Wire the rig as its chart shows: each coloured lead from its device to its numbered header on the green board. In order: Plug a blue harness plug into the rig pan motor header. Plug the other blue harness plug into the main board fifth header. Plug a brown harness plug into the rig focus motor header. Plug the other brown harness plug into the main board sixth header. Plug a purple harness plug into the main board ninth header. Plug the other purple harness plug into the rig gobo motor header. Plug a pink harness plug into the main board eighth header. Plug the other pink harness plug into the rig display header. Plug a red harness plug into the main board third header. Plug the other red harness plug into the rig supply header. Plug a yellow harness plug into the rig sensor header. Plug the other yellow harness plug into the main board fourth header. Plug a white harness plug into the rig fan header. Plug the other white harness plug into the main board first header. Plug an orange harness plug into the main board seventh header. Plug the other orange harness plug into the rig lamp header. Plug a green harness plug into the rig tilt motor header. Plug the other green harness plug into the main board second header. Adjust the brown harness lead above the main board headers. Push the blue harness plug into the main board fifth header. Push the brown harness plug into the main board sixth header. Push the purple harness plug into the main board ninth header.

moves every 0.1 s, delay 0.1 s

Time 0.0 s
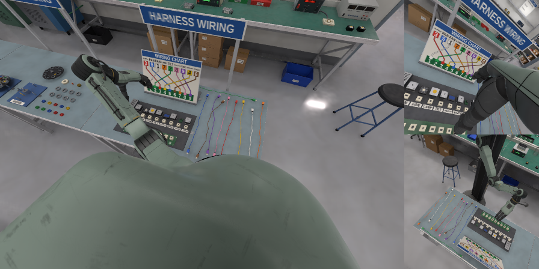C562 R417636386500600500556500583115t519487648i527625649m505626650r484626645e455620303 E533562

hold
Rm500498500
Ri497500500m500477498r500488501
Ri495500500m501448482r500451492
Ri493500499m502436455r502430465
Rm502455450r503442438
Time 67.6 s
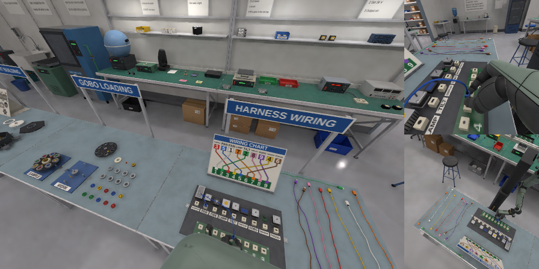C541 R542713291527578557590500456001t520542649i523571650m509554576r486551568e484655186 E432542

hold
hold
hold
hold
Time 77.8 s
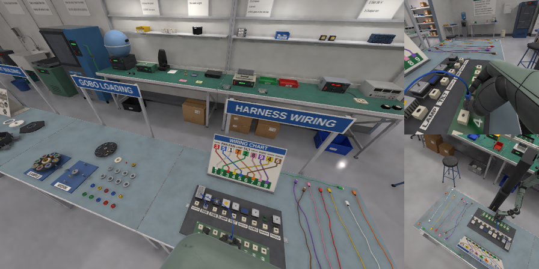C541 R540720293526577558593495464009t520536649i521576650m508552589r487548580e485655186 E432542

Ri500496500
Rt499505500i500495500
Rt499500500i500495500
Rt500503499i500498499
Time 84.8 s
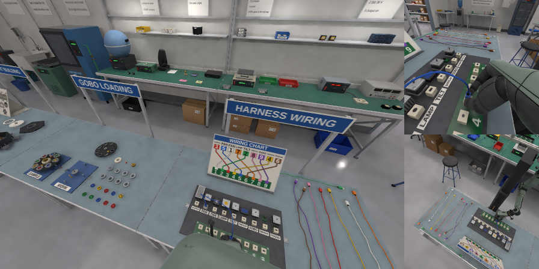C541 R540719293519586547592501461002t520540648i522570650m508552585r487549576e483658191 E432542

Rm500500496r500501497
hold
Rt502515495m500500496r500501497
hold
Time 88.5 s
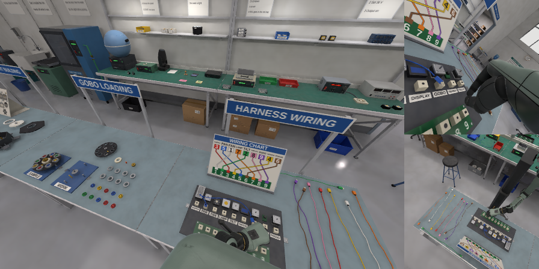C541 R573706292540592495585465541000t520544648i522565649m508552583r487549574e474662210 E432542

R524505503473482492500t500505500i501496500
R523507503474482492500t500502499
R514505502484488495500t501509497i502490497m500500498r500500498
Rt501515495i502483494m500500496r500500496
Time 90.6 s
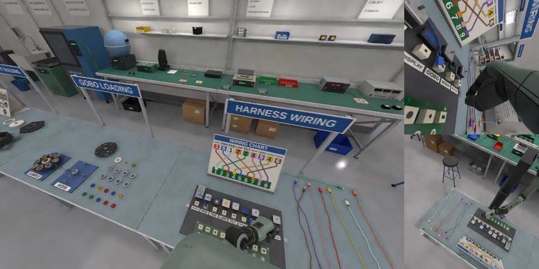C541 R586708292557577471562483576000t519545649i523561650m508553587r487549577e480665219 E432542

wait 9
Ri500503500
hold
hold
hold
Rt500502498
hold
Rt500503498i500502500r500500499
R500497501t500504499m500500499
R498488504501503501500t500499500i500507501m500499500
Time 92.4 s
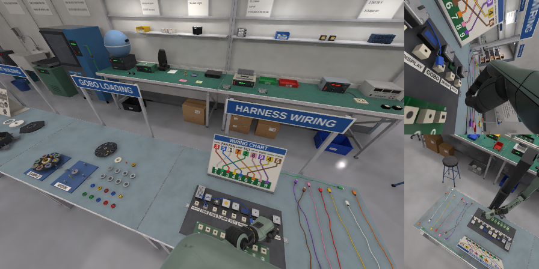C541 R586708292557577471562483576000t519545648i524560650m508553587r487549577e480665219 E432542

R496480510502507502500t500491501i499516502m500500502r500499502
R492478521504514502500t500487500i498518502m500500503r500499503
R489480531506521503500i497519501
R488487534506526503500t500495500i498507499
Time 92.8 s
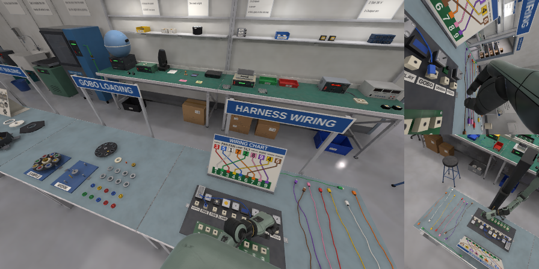C541 R584701297552579468571481568006t519537648i523573652m508552588r487548579e484666223 E432542

R488494535504529502500t500499500
R489499532500529500500
R490501528497527498500t500501500
R492503523495524497500
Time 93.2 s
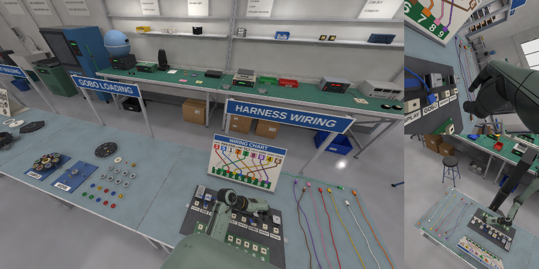C541 R578697311535582455592479533014t519533648i521579651m508553589r487548580e497665245 E432542

R494504519493519497500
R495506515492515497500t501501501
R496508512491512498500
R497509510490509498500t500501500
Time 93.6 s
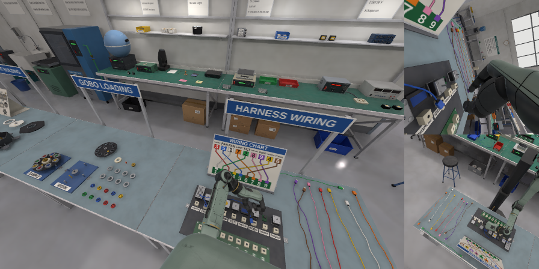C541 R575699318523575439597475506014t519533648i521579651m508553589r487548580e503659267 E432542

R498512508490507499500
R498517506492504500500
R499518503495502501500
R500515500497501501500
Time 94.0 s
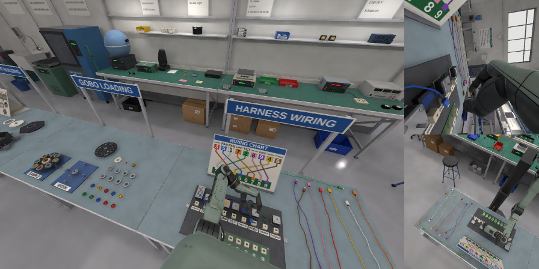C541 R573704322517565426596474499013t519534648i521579651m508553589r487548580e507651282 E432542

R500510499
R500504500
hold
hold
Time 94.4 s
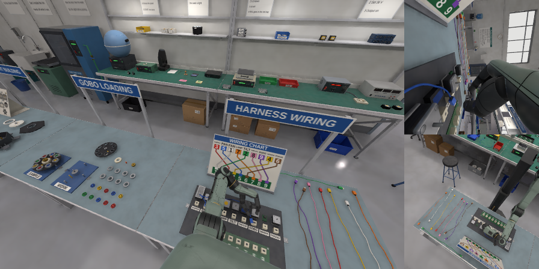C541 R573709322516563424597474499013t519534648i521579651m508553589r487548580e509649286 E432542

hold
R501509493
R501517487
R500521486499500500500
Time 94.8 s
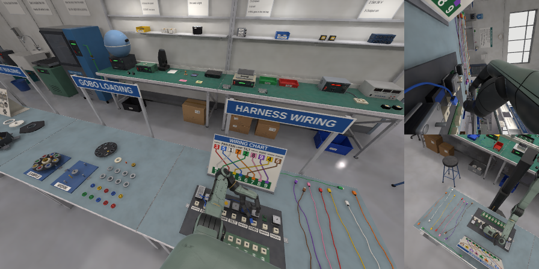C541 R573712320516563424597474499013t519534648i521579651m508553589r487548580e509649285 E432542

R500521490
R500519495
R500514499
R500507501
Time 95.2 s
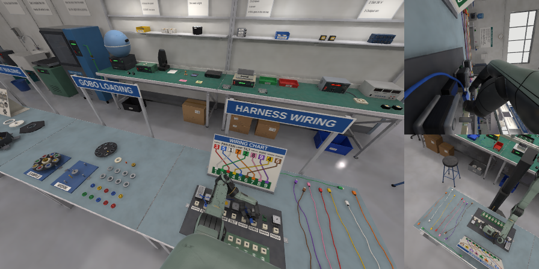C541 R574720316516562423597474499013t519534648i521579651m508553589r487548580e509649285 E432542

hold
Rt502499501
Rt503499501
Ri500497500
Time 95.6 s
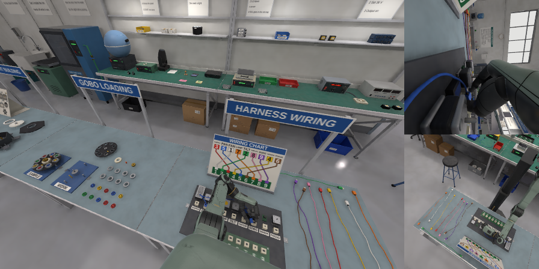C541 R574721316516562423597475499011t517536648i521579651m508553589r487548580e510648287 E432542

Rt502503500i500494499
Rt502504500i500493499
Rt501504500i500494500
Rt501504500
Rt501500500i500499500
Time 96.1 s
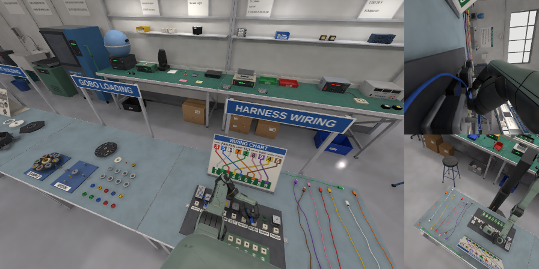C541 R573721316516562423597474499004t519539649i521573650m508553589r487548580e510648287 E432542

Rt501504499i501494498m500500499r500500499
Rt501509497i502490496m500500496r500500497
Rt501512496i502488496r500500496
Rt500507498i501494498m500500496r500500496
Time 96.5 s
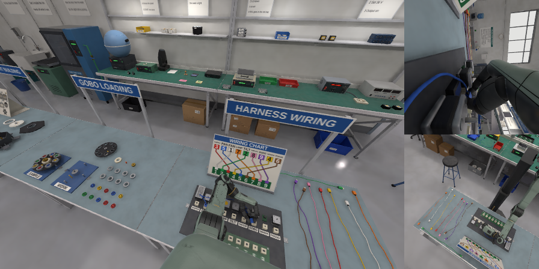C541 R573721316516562423597474499003t520540648i521571650m508553588r487548578e510648287 E432542

Rt500505499i500495499m500500496r500500496
Rm500500496r500500497
Ri501495498m500500496r500501497
Rm500500496r500501497
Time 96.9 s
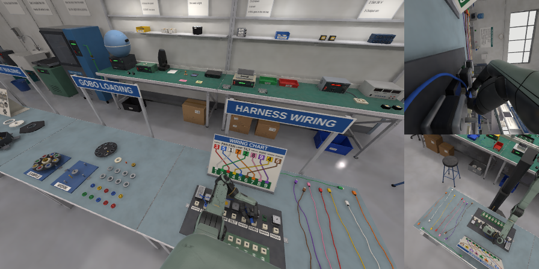C541 R573721316516562423597474499003t519540648i521571650m508553582r487548573e510648287 E432542

hold
Rm500501497r500501498
hold
hold
R500492500503500500500r500501499
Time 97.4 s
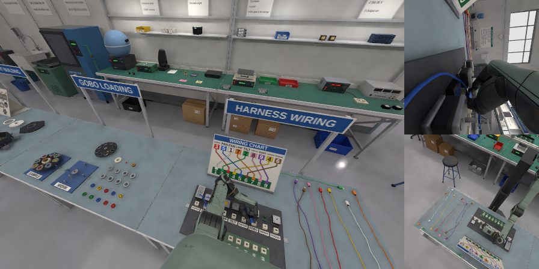C541 R573721316516562423597474499003t519540648i521571650m508554577r487550570e510648287 E432542

R499484499505500499500
R498479497506500498500t501506498i501494499r500501499
R498477497507499497500t501509497i501492498m500500499
R497480496510499496500t501510497i501490497r500501499
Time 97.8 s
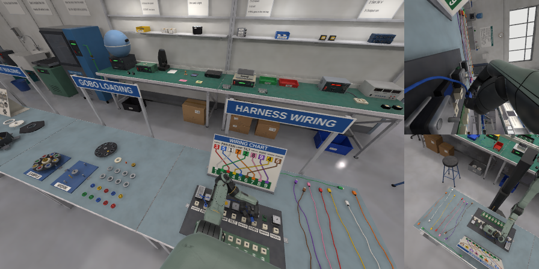C541 R573716316517567428596473497003t519540648i522571650m508554577r487551569e507653279 E432542

R495484494513499496500t502511497i502488496
R494485493514498495500t502512496i502487495
R493485492516497494500t502513496i502486495
R493485491518497494500i502487496
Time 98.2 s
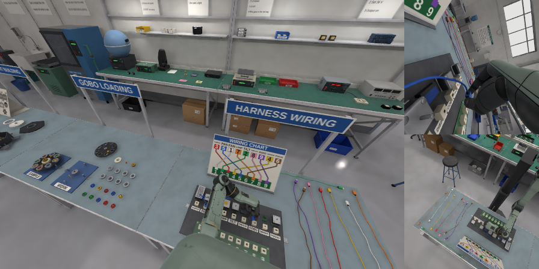C541 R572708315523579443595468494002t519541648i522571650m508554576r487552568e502660265 E432542

R491485489520497494500
R489485487522497494500
R487485485524496494500
R485487483526495495500
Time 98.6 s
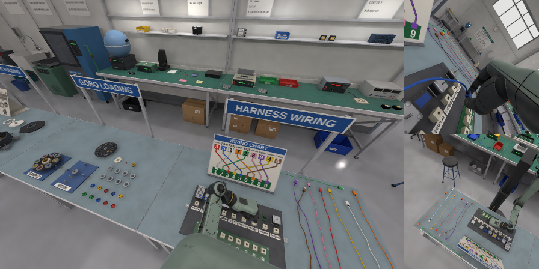C541 R568702312533590470592462488002t519541648i522571650m508554576r487552568e495665246 E432542

R483490480526495497500
R481493479527496498500
R480497478527497500500
R479500477527497503500
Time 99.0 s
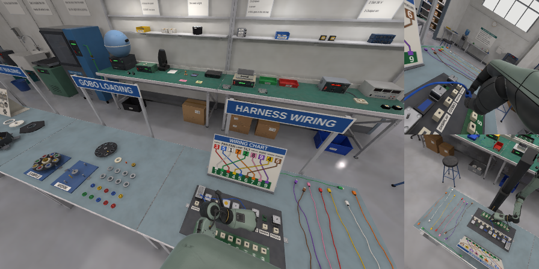C541 R561697306539592510591464479002t519541648i522571650m508554576r487552568e488665220 E432542

R477501476527498506500
R476504474528500509500
R476511475527501510500
R479524478524502511500
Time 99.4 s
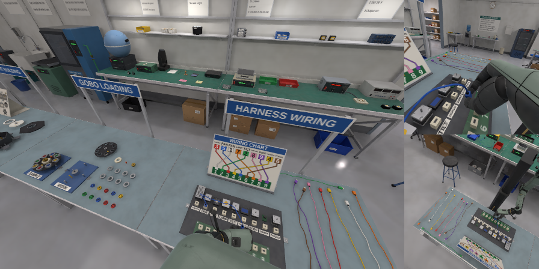C541 R550697297531582548594483470002t519541648i522571650m508554576r487552568e480658192 E432542

R484532483518503510500
R491530491509502506500
R498522498
R501511500t502512497i502488496
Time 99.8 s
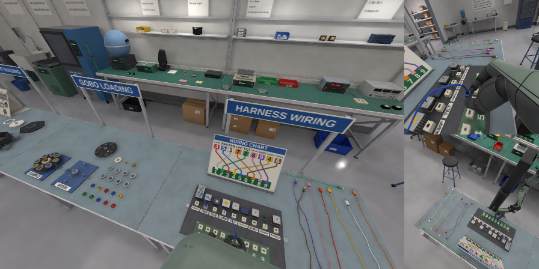C541 R543708291523570568594503465002t519541648i522571650m508554576r487552568e475651180 E432542

R500503500t502510497i501490497m500500499
Rt501505498i500495498r500500499
Rt501505499
Rm500500501r500500501
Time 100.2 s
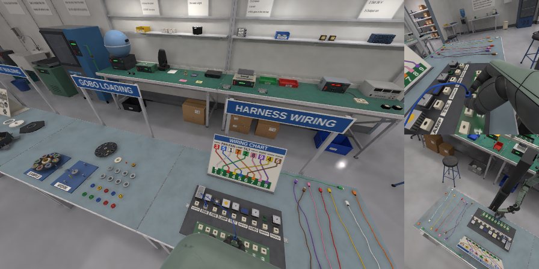C541 R543711290523570567594504465003t519541648i521571650m508554575r487552567e474651181 E432542

Ri501495499
hold
R499502501t501508498i501492498
R495507504501501500500i501491497
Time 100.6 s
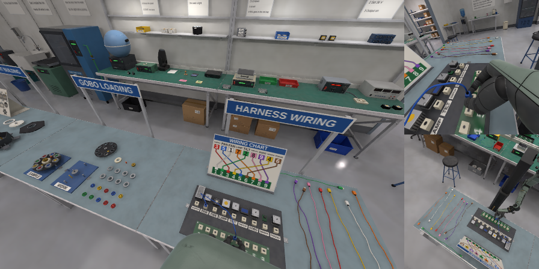C541 R543711290523570567594504465003t519541648i521572650m508554576r487552568e474651181 E432542

R492512506501502499500t501509497i501490497r500500499
R492514506501502499500
R495512505501502499500
R498508502
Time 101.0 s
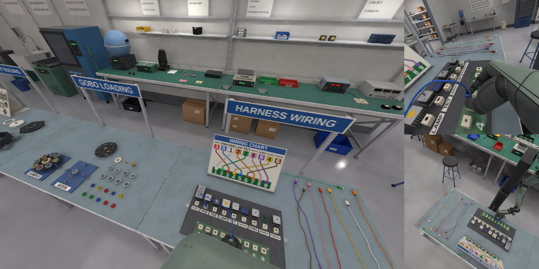C541 R540715293525569568593503463003t519541648i521571650m508554576r487552568e482653181 E432542

R499504500
hold
R500500500
hold
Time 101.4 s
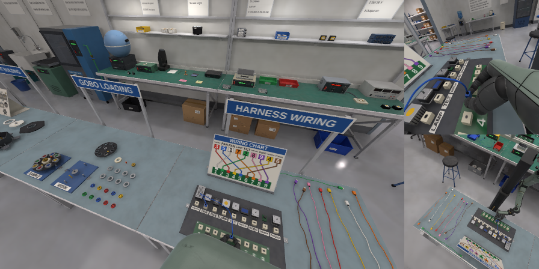C541 R540717293526569568592503462003t519541648i521571650m508554576r487552567e484653183 E432542

hold
R500501500
R501502500499500499500
R501503501
R501503501
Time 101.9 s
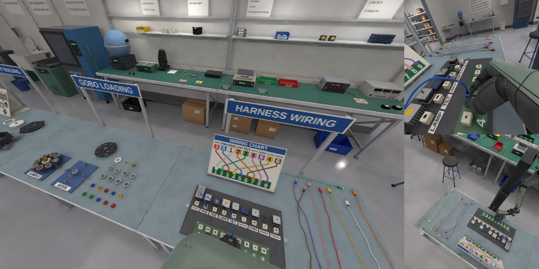C541 R540718293527569567592502462003t519541648i521571650m508554576r487552567e484654183 E432542

R501502500
R501502500
hold
R500503500
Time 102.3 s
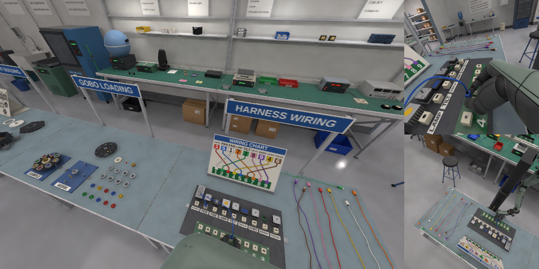C541 R541719293527569567592502462003t520541648i521571650m508554576r487552567e484654183 E432542

R500504501t502511497i502488496m500500499
R500504501t501513496i502486495
Rt501516495i502485495
Rt501518494i503483494
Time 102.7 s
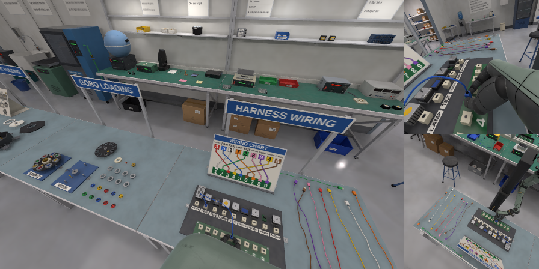C541 R540719294527569568592502462002t520541648i521570649m508554575r487552567e484654184 E432542

Rt501520493i503481493
Rt501521493i503480493
Rt502524491i504477491
R500505501t502527490i505474489
R500507501
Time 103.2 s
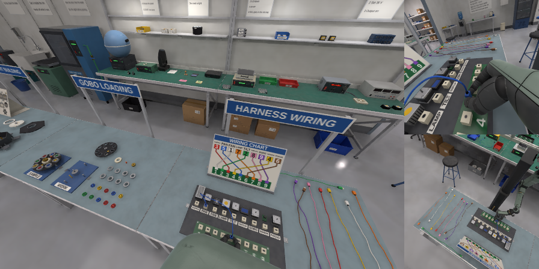C541 R540719294527569568592502462002t520541648i521570650m508554575r487552567e484654184 E432542

R500508501
R500508501
R500511501
R501513501
